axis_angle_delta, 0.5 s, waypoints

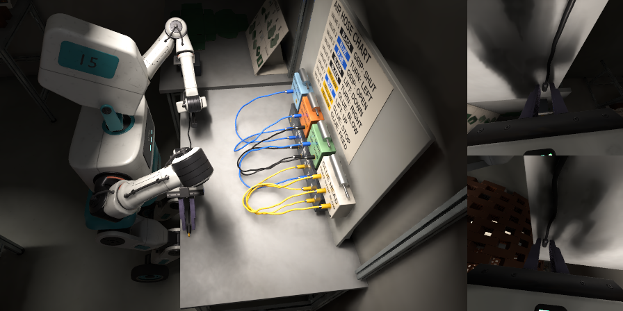R 252 -234 17, -1 -71 -71, 100 -1 0, 22. L 258 381 17, -15 69 -71, -98 -21 0, 25. Base. Camera 374 -655 1037, 6 58 -82, 100 -10 0

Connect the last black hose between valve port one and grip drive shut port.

right position: 0.0 0.0 -0.1; gripper: 0.0
left position: 0.0 0.0 -0.1; rotation: -0.88 -0.47 0.07 0.1; gripper: 0.0
base: 0.0 0.0 0.0
